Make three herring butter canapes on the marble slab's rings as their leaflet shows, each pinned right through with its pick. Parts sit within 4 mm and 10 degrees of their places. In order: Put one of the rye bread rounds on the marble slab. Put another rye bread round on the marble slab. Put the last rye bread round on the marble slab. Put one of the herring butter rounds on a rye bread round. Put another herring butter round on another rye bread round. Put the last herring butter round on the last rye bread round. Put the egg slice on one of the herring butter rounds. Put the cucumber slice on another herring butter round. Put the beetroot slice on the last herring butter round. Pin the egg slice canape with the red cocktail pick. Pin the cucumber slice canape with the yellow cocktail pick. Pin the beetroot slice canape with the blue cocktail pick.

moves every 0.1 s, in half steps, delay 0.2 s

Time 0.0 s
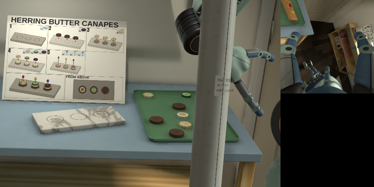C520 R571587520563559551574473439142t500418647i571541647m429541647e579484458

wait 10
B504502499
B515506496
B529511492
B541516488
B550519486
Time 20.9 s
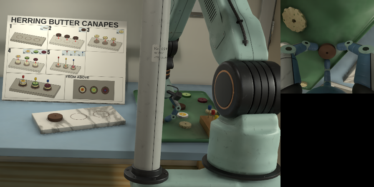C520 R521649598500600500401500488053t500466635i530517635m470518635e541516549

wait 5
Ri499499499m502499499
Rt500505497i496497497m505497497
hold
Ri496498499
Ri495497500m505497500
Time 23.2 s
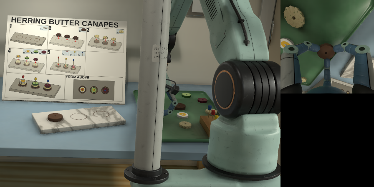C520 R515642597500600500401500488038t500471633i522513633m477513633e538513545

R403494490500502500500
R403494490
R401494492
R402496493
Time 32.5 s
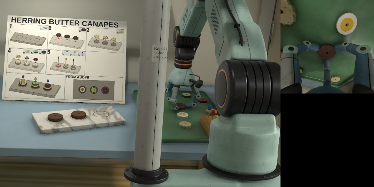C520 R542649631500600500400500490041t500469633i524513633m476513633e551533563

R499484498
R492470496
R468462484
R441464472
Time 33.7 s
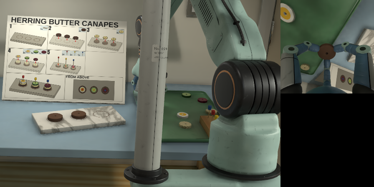C520 R508639614501600500400501491039t500471632i523512632m477513632e536522552

R409496456501502502500
R416496458
R433498468
R453498478
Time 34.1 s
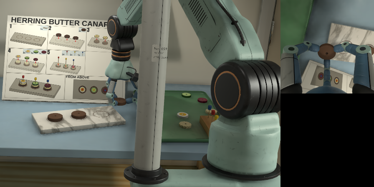C520 R488638604500600500400501493039t500471632i523512632m477513632e526521547

R476500488
R493500498
hold
hold
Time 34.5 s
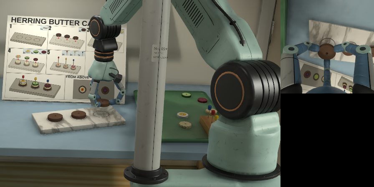C520 R477638598500600501400500493039t500471632i523512632m477513632e520522545

R498508501
R498518501
R500524503m506498498
R500526503
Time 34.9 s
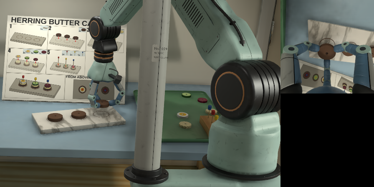C520 R477639598500600500400500493039t500471632i523512632m477513632e520522545

R498522501
R498514501
R500510500
R502510499
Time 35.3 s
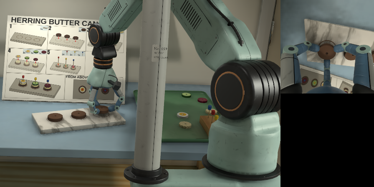C520 R476644599500600500400500493039t500471632i523512632m477513632e519525547

R502508499
R500504500
hold
hold
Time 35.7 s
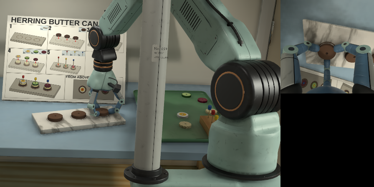C520 R476646599500600500400500493039t500471632i523512632m477513632e519527547

Rt500502499i495498498m505498498
Rt500501500i498499500m502499500
Rt500499500i501501500m499501500
Rt500497500i503502500m497502500
Rt500497500
hold
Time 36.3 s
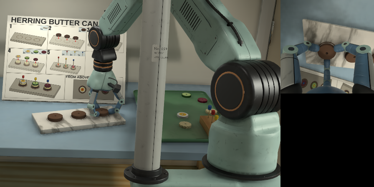C520 R476646599500600500400500493040t500470633i524513633m476513633e519527547

R500498500i502501500m499501500
R500486500t500501500m499501500
R507476502t500501500i501501500
R530476513500496500500
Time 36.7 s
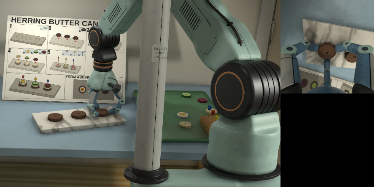C520 R476646599500600500400500493046t500467633i526514632m474515632e519527547

R555484524500490500500
R576492531502486499500
R588500537503486500500
R590502543503486500500
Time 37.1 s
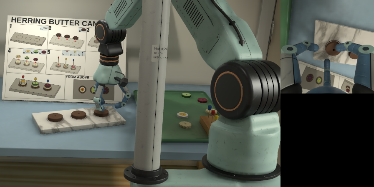C520 R483641602500600501401500489047t500468633i527515632m473515632e523523547

R586504545502484499500
R581506554502484499500
R572506566504484499500
R556506578504484499500
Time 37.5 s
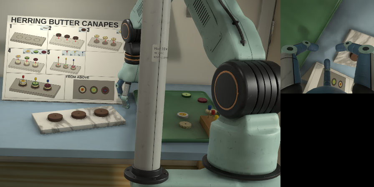C520 R502641611499600502403500478047t500468633i527515632m473515632e533522551

R540506587502486499500
R522506596503486500500
R509506598504484499500
R501506592504486499500
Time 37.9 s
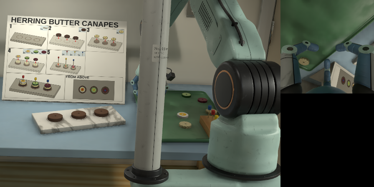C520 R515642628499600504406500466047t500468633i527515632m473515632e539530559

R498504581504488499500
R498504564503490500500
R498504544503494500500
R500502523503496500500
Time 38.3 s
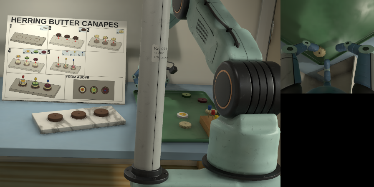C520 R515643648499600505410501456047t500468633i527515632m473515632e539549567

hold
hold
R498500501
R498500501
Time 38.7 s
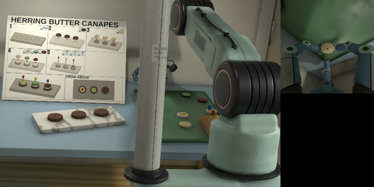C520 R515644654498600506412502453047t500468633i527515632m473515632e539558570

hold
hold
R500504500
R500508500
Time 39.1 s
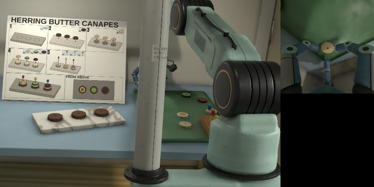C520 R515644654498600506412502453047t500468633i527515632m473515632e539558570

R500510500
R500510500
R500510500
R500510500
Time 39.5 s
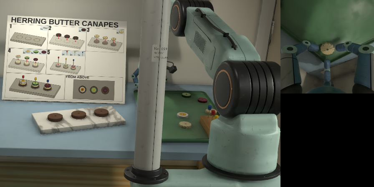C520 R515646654498600506412502453047t500468633i527515632m473515632e539559570

R500512500
R500512500
R500508500
R500506500
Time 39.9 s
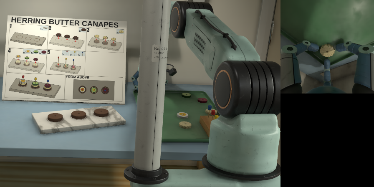C520 R515648654498600506412502453047t500468633i527515632m473515632e538560570

R500506500
R500508500
R500508500
R500498500i501501501
